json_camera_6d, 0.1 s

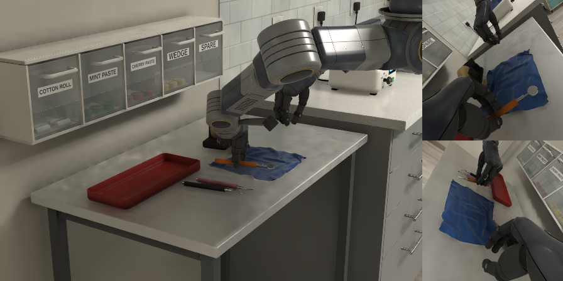R 216 -57 1782, -13 95 30, -84 6 -54, 17, tips 15 31 124, 24 62 125, 6 63 125, -10 40 66, -21 39 60. L 63 47 1567, 1 83 55, -22 54 -81, 8, tips 15 -35 124, 24 -58 125, 6 -57 125, -10 -43 56, -22 -42 51. Base. Camera 1443, -1 -95 -31
{"right": {"position": [0.216, -0.057, 1.782], "rotation": [0.532, 0.318, -0.785, -0.837, 0.060, -0.543], "gripper": 0.017, "thumb": [0.015, 0.031, 0.124], "index": [0.024, 0.062, 0.125], "middle": [0.006, 0.063, 0.125], "ring": [-0.010, 0.040, 0.066], "little": [-0.021, 0.039, 0.060]}, "left": {"position": [0.063, 0.047, 1.567], "rotation": [0.976, 0.115, -0.184, -0.216, 0.543, -0.812], "gripper": 0.008, "thumb": [0.015, -0.035, 0.124], "index": [0.024, -0.058, 0.125], "middle": [0.006, -0.057, 0.125], "ring": [-0.010, -0.043, 0.056], "little": [-0.022, -0.042, 0.051]}, "base": [0.000, 0.000, 0.000]}

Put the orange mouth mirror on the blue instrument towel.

{"right": {"position": [0.216, -0.057, 1.782], "rotation": [0.532, 0.319, -0.784, -0.837, 0.060, -0.543], "gripper": 0.016, "thumb": [0.015, 0.030, 0.124], "index": [0.024, 0.062, 0.125], "middle": [0.007, 0.064, 0.125], "ring": [-0.010, 0.040, 0.066], "little": [-0.021, 0.039, 0.060]}, "left": {"position": [0.069, 0.043, 1.573], "rotation": [0.997, 0.062, -0.051, -0.079, 0.612, -0.787], "gripper": 0.000, "thumb": [0.017, -0.049, 0.120], "index": [0.023, -0.052, 0.123], "middle": [0.006, -0.050, 0.121], "ring": [-0.010, -0.042, 0.056], "little": [-0.022, -0.042, 0.051]}, "base": [0.000, 0.000, 0.000]}
